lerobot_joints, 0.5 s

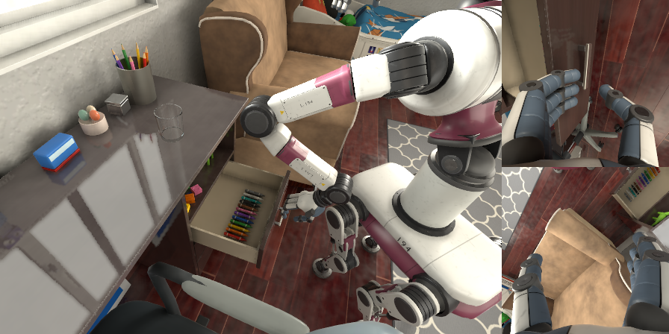R joints 169 2 79 82 138 91 165, 519 76 703, 0 0 -100, 0 100 0, 126, tips 0 -75 145, 23 74 147, 0 74 147, -23 74 147. L joints 83 45 17 127 -11 94 3, 241 378 114, 38 33 -87, -62 -61 -50, 29, tips 0 30 145, 23 -16 143, 0 -17 143, -23 -18 143. Torso joints 47. Camera -183 797 905, 62 -35 -70, -43 -90 6
{"right_j1.pos": 169.3, "right_j2.pos": 2.2, "right_j3.pos": 79.2, "right_j4.pos": 81.6, "right_j5.pos": 138.4, "right_j6.pos": 90.6, "right_j7.pos": 164.9, "right_grip.pos": 100, "right_thumb_x.pos": 0.0, "right_thumb_y.pos": -75.3, "right_thumb_z.pos": 145.1, "right_index_x.pos": 23.0, "right_index_y.pos": 73.6, "right_index_z.pos": 146.7, "right_middle_x.pos": 0.0, "right_middle_y.pos": 73.6, "right_middle_z.pos": 146.7, "right_ring_x.pos": -23.0, "right_ring_y.pos": 73.6, "right_ring_z.pos": 146.7, "left_j1.pos": 83.3, "left_j2.pos": 44.6, "left_j3.pos": 17.3, "left_j4.pos": 127.1, "left_j5.pos": -11.4, "left_j6.pos": 94.1, "left_j7.pos": 2.9, "left_grip.pos": 23, "left_thumb_x.pos": 0.0, "left_thumb_y.pos": 29.7, "left_thumb_z.pos": 144.7, "left_index_x.pos": 23.0, "left_index_y.pos": -15.9, "left_index_z.pos": 142.6, "left_middle_x.pos": 0.0, "left_middle_y.pos": -16.9, "left_middle_z.pos": 143.3, "left_ring_x.pos": -23.0, "left_ring_y.pos": -18.1, "left_ring_z.pos": 143.3, "t1.pos": 47.4}

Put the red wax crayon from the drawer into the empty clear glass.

{"right_j1.pos": 169.6, "right_j2.pos": 2.2, "right_j3.pos": 79.3, "right_j4.pos": 81.6, "right_j5.pos": 138.4, "right_j6.pos": 90.7, "right_j7.pos": 164.9, "right_grip.pos": 100, "right_thumb_x.pos": 0.0, "right_thumb_y.pos": -75.3, "right_thumb_z.pos": 145.1, "right_index_x.pos": 23.0, "right_index_y.pos": 73.6, "right_index_z.pos": 146.8, "right_middle_x.pos": 0.0, "right_middle_y.pos": 73.6, "right_middle_z.pos": 146.8, "right_ring_x.pos": -23.0, "right_ring_y.pos": 73.6, "right_ring_z.pos": 146.8, "left_j1.pos": 116.4, "left_j2.pos": 54.4, "left_j3.pos": -19.2, "left_j4.pos": 131.0, "left_j5.pos": -34.8, "left_j6.pos": 69.1, "left_j7.pos": 14.1, "left_grip.pos": 31, "left_thumb_x.pos": 0.0, "left_thumb_y.pos": 29.7, "left_thumb_z.pos": 144.8, "left_index_x.pos": 23.0, "left_index_y.pos": -27.4, "left_index_z.pos": 146.3, "left_middle_x.pos": 0.0, "left_middle_y.pos": -27.3, "left_middle_z.pos": 146.4, "left_ring_x.pos": -23.0, "left_ring_y.pos": -27.4, "left_ring_z.pos": 146.4, "t1.pos": 46.0}
